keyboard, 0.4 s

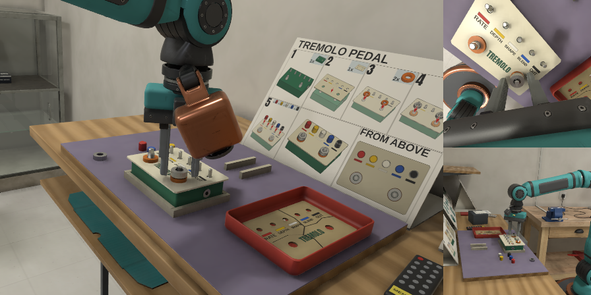R -39 232 537, 0 100 0, 99 0 12, 35. Camera 312, 4 34 94, 99 -11 0

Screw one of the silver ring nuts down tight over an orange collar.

> w1 q48
